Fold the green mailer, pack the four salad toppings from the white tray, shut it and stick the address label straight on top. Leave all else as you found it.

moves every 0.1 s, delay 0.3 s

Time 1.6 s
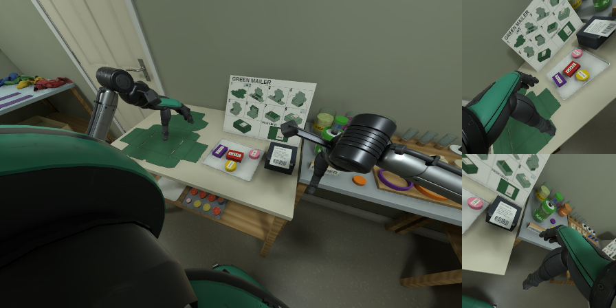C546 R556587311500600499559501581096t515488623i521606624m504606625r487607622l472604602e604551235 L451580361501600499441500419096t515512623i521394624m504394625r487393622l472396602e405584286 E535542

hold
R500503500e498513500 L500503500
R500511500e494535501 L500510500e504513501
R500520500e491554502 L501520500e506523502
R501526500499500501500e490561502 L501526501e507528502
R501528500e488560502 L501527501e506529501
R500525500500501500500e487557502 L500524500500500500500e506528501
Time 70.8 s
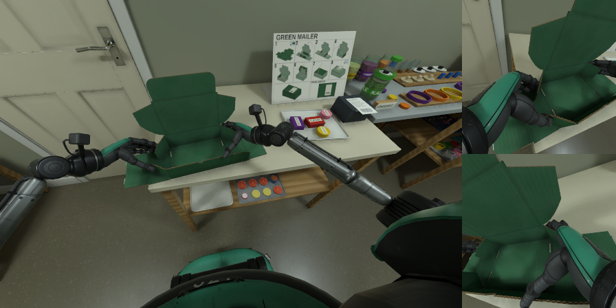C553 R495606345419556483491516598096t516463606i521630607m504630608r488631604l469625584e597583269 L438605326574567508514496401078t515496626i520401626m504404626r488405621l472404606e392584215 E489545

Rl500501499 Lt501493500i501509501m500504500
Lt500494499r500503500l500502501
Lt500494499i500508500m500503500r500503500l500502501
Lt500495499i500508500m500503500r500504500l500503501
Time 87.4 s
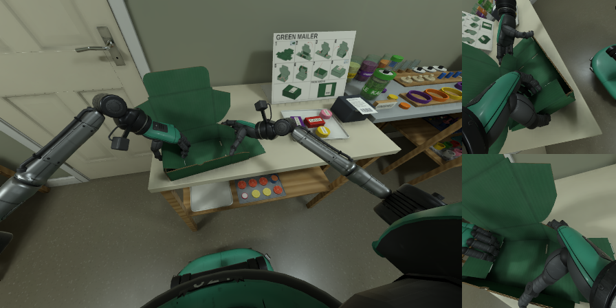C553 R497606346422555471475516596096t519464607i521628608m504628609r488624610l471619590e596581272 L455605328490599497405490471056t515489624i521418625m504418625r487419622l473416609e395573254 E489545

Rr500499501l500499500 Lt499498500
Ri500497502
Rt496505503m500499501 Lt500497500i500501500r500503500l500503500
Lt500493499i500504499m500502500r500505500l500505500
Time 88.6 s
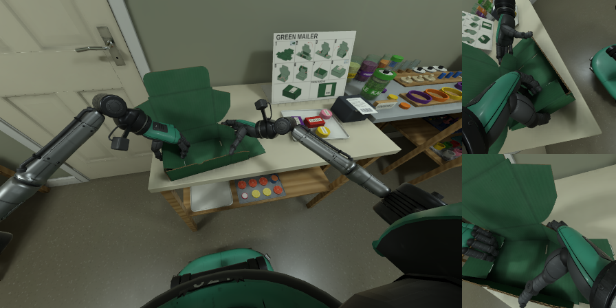C553 R497605346422556470475516595096t519467609i520627609m504626611r488622611l472616593e596581273 L454605328490599497405490471052t515487624i521421625m504419625r488425622l473423609e395573254 E489545

R498504499
Lt500499500m500501500
Ri500497502
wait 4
L499502499t500496500i500501500
L497503498500499500500t501490499i500504500m500502499
L495505497502498500500t501479497i500510499m500506499
L493507497505498501500t502473494i499514498m500508498
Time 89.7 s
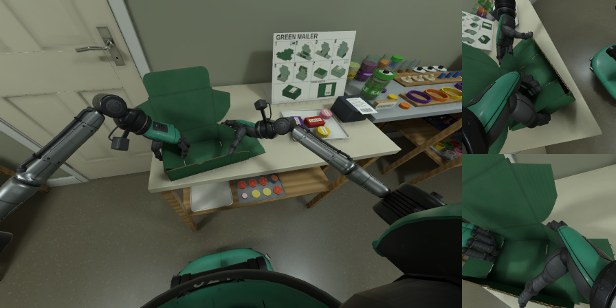C553 R497606346422556470475516595096t519466609i520627609m504626611r488622611l472616593e596581273 L455605328490599497405490471053t515488624i521420625m504419626r488425622l473423609e395573254 E489545

L493507500511499503500i499513498
L494507504517500504500t502477494i499515497m500509499r500505500l500505500
L495508509522500505500t501479494i500512497m500507499r500507500l500506500
L496508511524501506500t501480494i500511497m500507499r500507500l500506500
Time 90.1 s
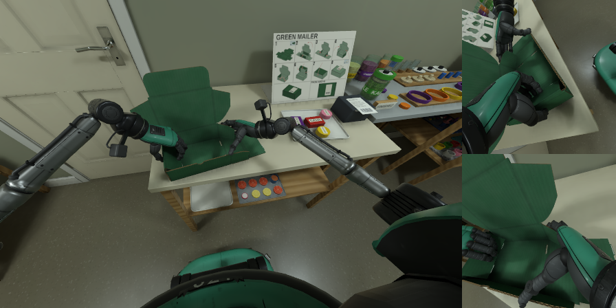C553 R497606346422556470475516595096t519466609i520627609m504626611r488622611l472617593e596581273 L452607327489599502406490468032t516474623i521429624m504426624r488425622l473423609e393573251 E489545

L497508511525501508500t501481494i500509498m500506499r500506499l500505500
R497503499500499500500 L497509511524501508500t500488497i500506499m500503500l500504500
R497503498499498500500 L498508510520501506500t500493499i500502501m500500501
L498507508515501505500t500498500i500498501m500497501r500501500
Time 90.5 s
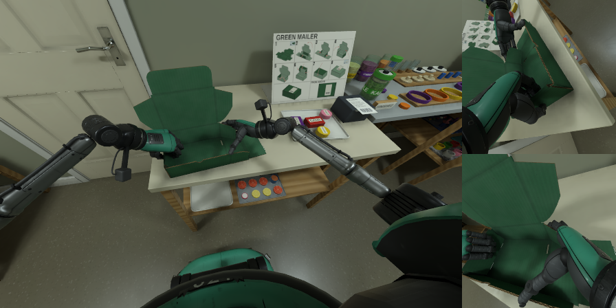C553 R497606347422556471476516596096t520467610i519629607m504627610r488623611l472617593e596581273 L449609332481593532406493465015t516466621i521437623m504434623r488432622l473430609e389574243 E489545

R496502498499497500500 L499505506509500503500t500501501i500497502m500496502
L499503504t500502501i500497501
R497502497499498500500 Lt500503501i500497501m500498501
Rt498502501 Lt500502500m500498500
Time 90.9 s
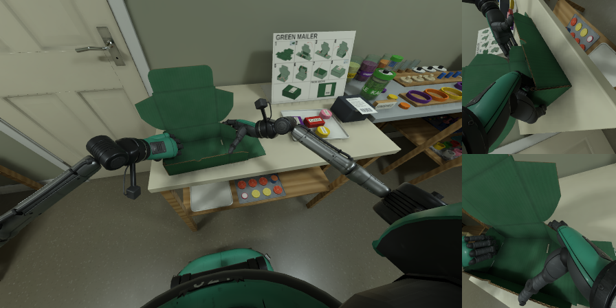C553 R497605347422555471476517596096t520468610i519630607m503628610r488623611l472617593e596581273 L448611335474580555407495464017t516468622i521436624m504435624r488435621l473433609e387575235 E489545

R498501498 Lt500503500i500498500
Rt499502502i501495503m500498501l500501499
Rt499503502 Lt500502500
Rt499503502i501495503 L499501501500500501500
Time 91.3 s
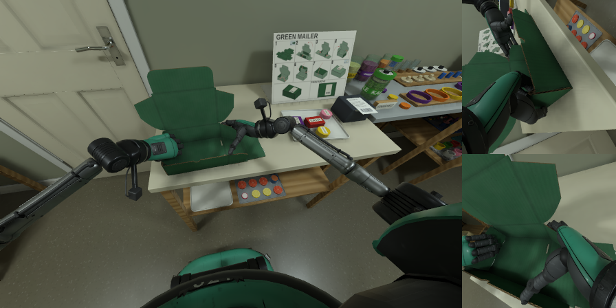C553 R497606346422555470476518595096t516471612i520628609m504627611r488623611l472617592e596581273 L448611336474579556407495464025t515473624i521432625m504431625r488435621l473433609e387576234 E489545

Rt499505503i501495504m500498501 Lt501497500i500502500m500501500
Rt499505503i501494504 Lt501493499i500504499
Rt499506504i501494504 Lt501492499i500505499m500502500
Rt499507504i501493504m500497502 Lt500495499r500501500l500501500
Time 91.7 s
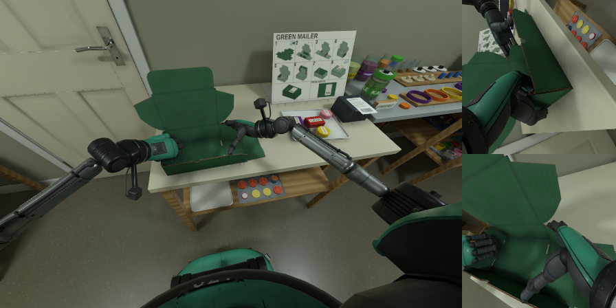C553 R497606346422555469475518595096t516472613i520627609m504626611r488622611l472617593e596581273 L448611336474579556407495464029t515475624i521431625m504431625r488435621l473433609e387576235 E489545

Rt499508505i501493504r500499501 Lt500499500i500502500
Rt499510505i500493504m501496502l500499500 Lt500501500i500501500m500499500
Rt498511505i500493504r500499501
Rt499509503i500493504m500496502r500498501l500499501 Lt500501500i500501500
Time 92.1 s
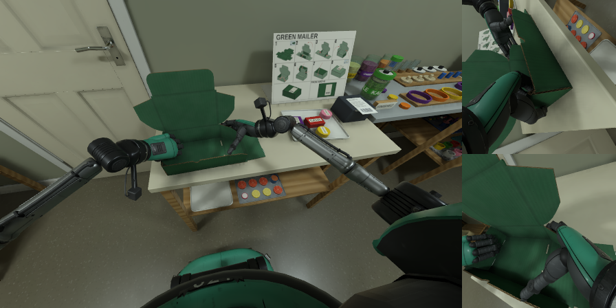C553 R497605346423555469475518595096t517474614i520624612m503624612r488622611l472617593e596581273 L448611336474579556407495464023t515471623i521433625m504433625r488436621l473433609e387575235 E489545

R499500498499500500500t500508503i500492504m500496503 Lt500501500i500500501
R499498499497500499500t500508503i500492504m500495503r500498501l499500500
R499497499494500499500t500485493i501503499m500501501r500502499l499504496 Lt500501501
R498496499493500498500i501505498
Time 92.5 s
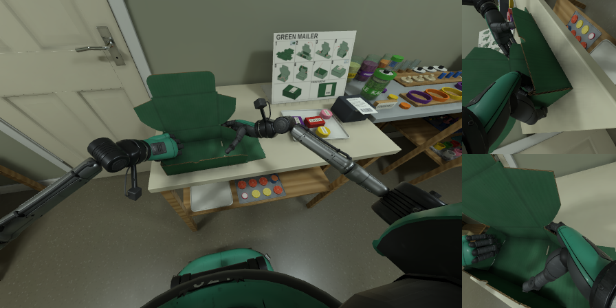C553 R497606346423555469475518595096t515486620i520619615m504621614r488621613l473614595e596581273 L448611336474579556407495464026t515473623i521432625m504432625r488436621l473434609e387575235 E489545

R499497499495500499500i501506498m500503500 Li500500499
Ri500502499l500501499 Lt501500500m500499500
Rm501501500
Ri500499500m501500500 L500500500500500500500r500499500
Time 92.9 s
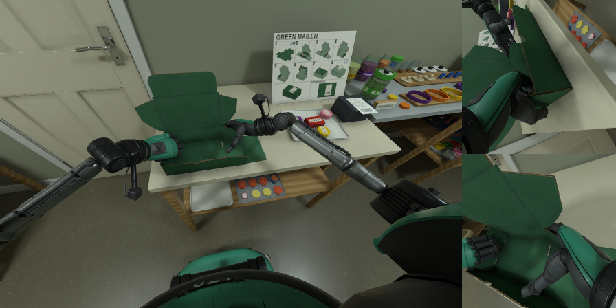C553 R497604346423554466476525594096t515475615i521621614m504622615r488622612l471618591e595580275 L448611336474579556407495464029t515475624i521431626m504432625r488436621l473434609e387575235 E489545

Rm501499500
hold
hold
Rm500498501
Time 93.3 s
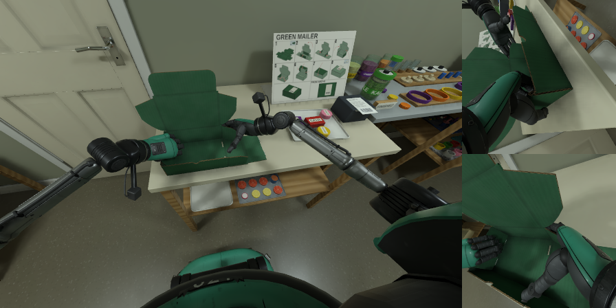C553 R497604346423554465476526593096t515472614i521622614m504624615r488622612l471618591e595580275 L448611336475579556407495465030t515476624i521430625m504431625r487435621l473434609e387575235 E489545

Lt500497500i500503500m500501501
R499499500m499498501 Lm500501500
R498499499500501499500t501495497i500504497m499502497r500504497l499503497
R497499498500503499500t501495496i500505496m500504495r500505496l499504495 Lt501500500i500502500
R497500496500504500500t500497497i500503497m500503496r500503497l499502497
R498500496501505501500t500496496i500505496m500506495r500506495l499504495 Lt500501500i500501499
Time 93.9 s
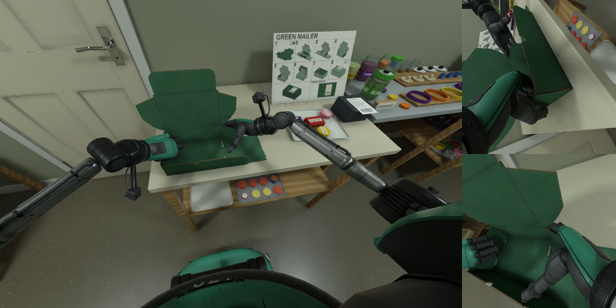C553 R497604346423554465476526593096t514472614i521622614m504623615r488622612l471618591e595580275 L448611336475579556407495465028t515474624i521431626m504431625r487435621l473434609e387575234 E489545

R498501496502504501500t500496496l499504496 Lt500501500m500499500
R498502497503503501500i500504497r500504496
R499503498504502501500r500502498
R499503498505501501500i500500499
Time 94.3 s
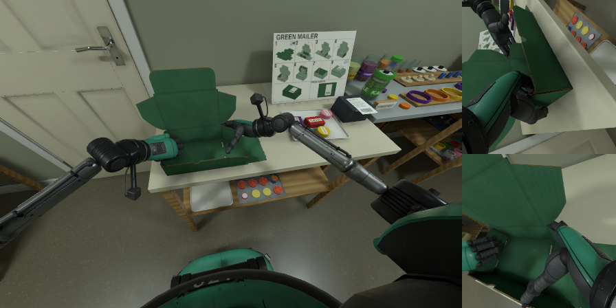C553 R495604345422554469481526595096t515467609i521627609m504628610r488627607l470622586e596581274 L448611336475579556407495465028t516474624i521431626m504432625r487435621l473434609e387575234 E489545

R499504498505500501500i500499500r500500501 Lt500498500i499502500m500501500
R500504499504500500500 Li499503500
R500503499503501500500r500499501
Li500502500
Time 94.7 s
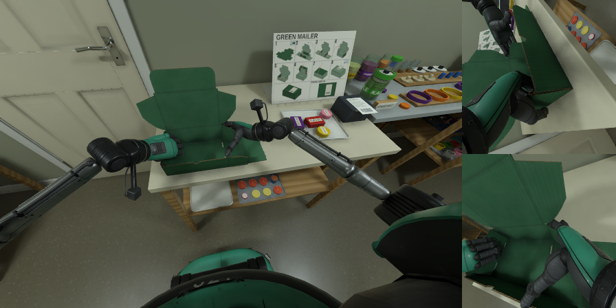C553 R495605344420555475484520597096t515464606i521631606m504631608r488632603l469625583e597582271 L448611336475579556407495465030t515475624i521430625m504431625r487434621l473434609e387575235 E489545

Rt497501500i500499501r499499500 Lt500501500
Rt496501500 Li500501500
Rt495501501
Rt497505505i500500501m500496504r500496504l501497504
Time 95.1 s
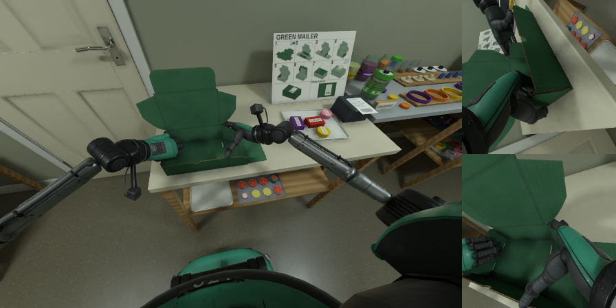C553 R495606344420556478484516597096t518463606i521630606m504631608r488631605l469625583e597582270 L448611336475579556407495465028t515474624i521431625m504431625r487434621l473434609e387575235 E489545

Rt497505506m500495505r500495504l501496505
R499502500m500495504r501500500l501496505
R499503500t497505504i500499500m500499500l501497503 Lm500499500
Rt497504503l501498502
Rt497505502i500495503m500497501r500499500l501497503
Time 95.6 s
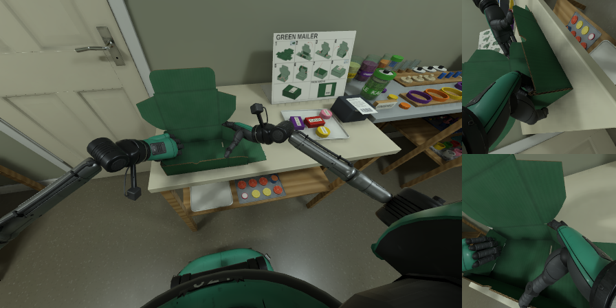C553 R495606344420555478484516597096t518465608i521631607m504628611r487627608l470622587e597582270 L448611336475579556407495465029t515475624i521431626m504431625r487434621l473434609e387575235 E489545

Rt497504502r499500500l500500501
R499502500501500500500l500499502
R499502501t497504502
Rt497505503i500497502
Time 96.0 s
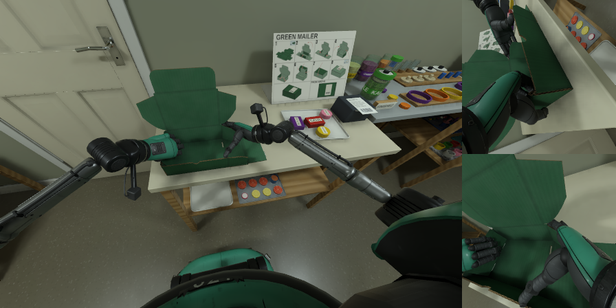C553 R495606344420555478484516597096t518467610i521628608m504626611r488629606l471619590e597582270 L448611336475579556407495465030t515476624i521431626m504430625r487434621l473434609e387575235 E489545

R500503501t497506504m500498501r500499500
R500503501t497507504i500497502
Rt497508505i500497502m500497502
R499503501t497509505i500497502r500501500
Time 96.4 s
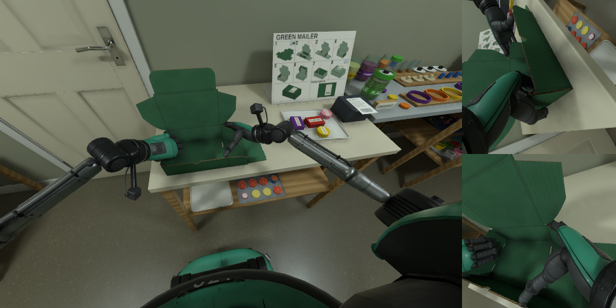C553 R495606345420555478484516597096t519468610i521625610m504625612r487629606l471618591e597582270 L448611336475579556407495465030t515476624i521431626m504430625r487434621l473434609e387575235 E489545

Rt497509506i500496503
Rt496510506i500496502m500497501l501499501
Rt496511506i500496502m500497501r500499501
Rt496512507i500496503m500496502
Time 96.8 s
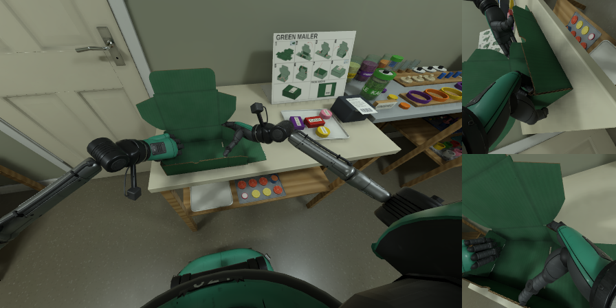C553 R495606345420555478484516597096t519469611i521624611m504624613r487629606l471618591e596582271 L448611336475579556407495465030t515476624i521431626m504430625r487434621l473434609e387575235 E489545

Rt496513507i500496503r500498501l500499501
Rt496513507i500496502
Rt499508504i500495502m500496502r500498501l500499501 Li500501500
R499499498500500500500t500501501i500498501m500499501l499500500
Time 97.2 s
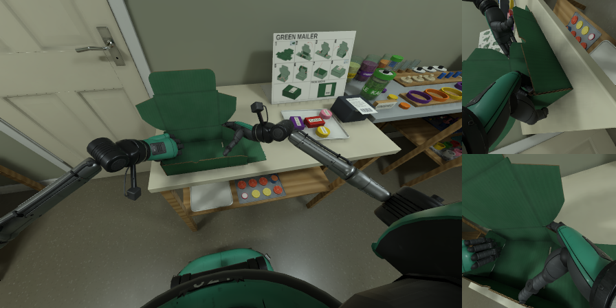C553 R495606345420555477484517597096t518475615i521621613m504622614r487629606l472617592e596582271 L448611336475579556407495465030t515476624i521431626m504430625r487434621l473434609e387575235 E489545

R500497498499500499500t500491495i500503498m500503498l499503497
R501495498498501498500t500481489i500510494m500508495r500503498l499506493
R503492499497501497500t500486492i500505498m500504498r500498502l500504496
R506492498498504496500t499489491i500507495m500507495r500504498l499506494
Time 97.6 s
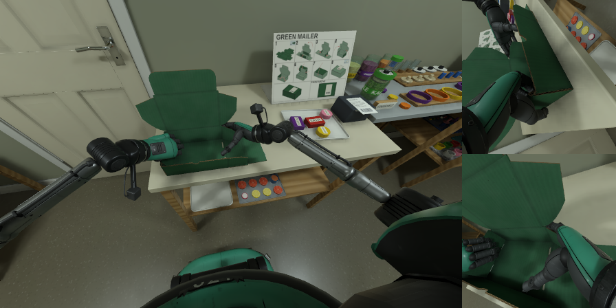C553 R495606345420556478485516598096t516484620i521619614m504620616r487627607l471616593e596582270 L448611336475579556406495465030t515476624i521430626m504430625r487434621l473434609e387575234 E489545

R509493496498507494500i500504496r500503498
R509496492499510493500i500504496
R508498490500513493500i500502499
R505502489503512495500t500499499l499502498
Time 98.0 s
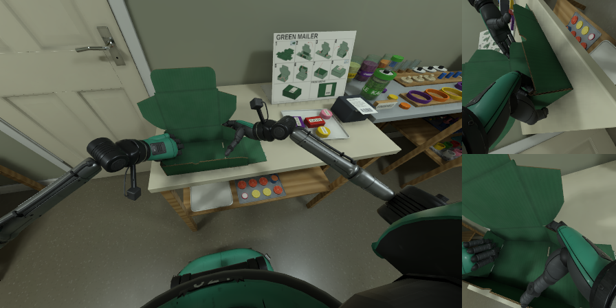C553 R497604344422559480490520597096t515466609i521628609m504628611r487628607l470623586e598581271 L448611336475579556407495465030t515476624i521430626m504430625r487434621l473434609e387575234 E489545

R502505490506510497500i500499501
R500507494507506499500i500498501
R499506497506503500500e501504492
R499504499504501500500
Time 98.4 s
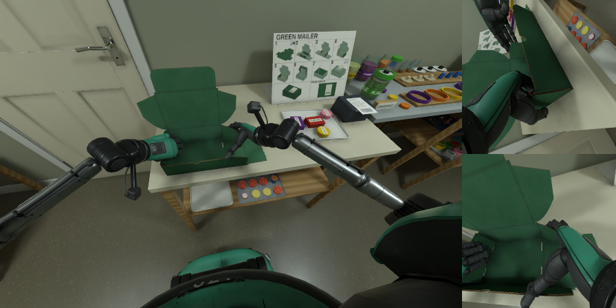C553 R500604340425566494507518598096t515464606i521631606m504630608r487631605l469624584e600581267 L448611336475579556407495465030t515476624i521430626m504430625r487434621l473434609e387575235 E489545

hold
hold
R499501501i500499501
R498500503499499500500
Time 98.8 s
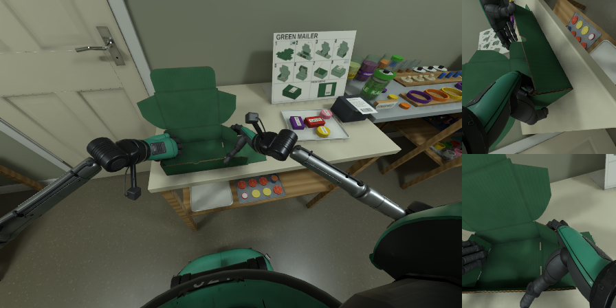C553 R499606340425566502512511599096t516463606i521630607m504630608r487631605l469625583e600583263 L448611336475579556407495465030t515476624i521430626m504430625r487434621l473434609e387575235 E489545

R498499505
R497499506499499501500i499499501
R496500507499498502500
R496500507500497502500t499501501
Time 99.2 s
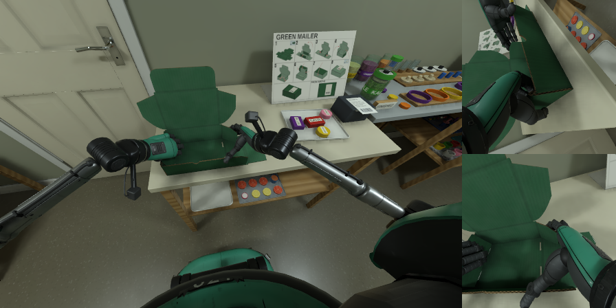C553 R499605340425566500511512599096t515463606i521630607m504630608r487631605l469625583e600583264 L448611336475579556407495465030t515476624i521430626m504430625r487434621l473434609e387575235 E489545

R496502506500496502500i500499501
R495502504500494503500
R494503502499493504500i501499501
R494504500499493504500
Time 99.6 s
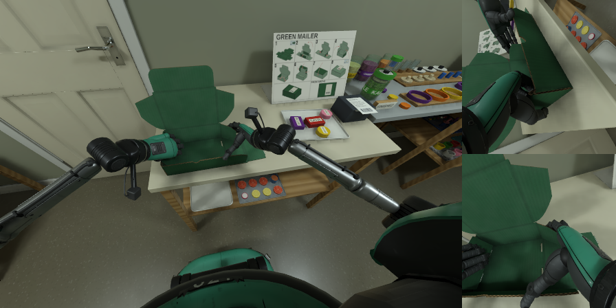C553 R498605343424564498508513599096t515463606i520630607m504630608r487631605l469625583e599583266 L448611336475579556407495465030t515476624i521431626m504430625r487434621l473434609e387575235 E489545

R495503499500494504500
R496503498500496503500
R497504497501497502500t497501501
Ri502497502
